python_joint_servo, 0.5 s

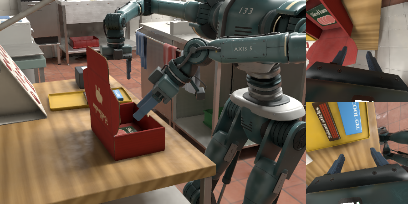R joints 102 67 -106 113 92 -83 -34, 410 -307 119, 0 0 -100, -99 17 0, 79. L joints 101 58 -105 112 74 -42 29, 542 177 173, 56 -39 -73, 55 84 -2, 58. Torso joints 422. Base. Camera 930 996 523, -43 -84 -34, -89 46 0
right.servo_j([1.778, 1.167, -1.853, 1.979, 1.608, -1.457, -0.600])
right.gripper.move(0.079)
left.servo_j([1.755, 1.012, -1.837, 1.949, 1.294, -0.733, 0.514])
left.gripper.move(0.058)
torso.move(0.422)
base.move(0.000, 0.000, 0.000)

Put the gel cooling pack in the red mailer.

right.servo_j([1.686, 1.395, -1.889, 1.908, 1.518, -1.378, -0.844])
left.servo_j([1.746, 1.013, -1.842, 1.949, 1.281, -0.725, 0.520])
torso.move(0.427)
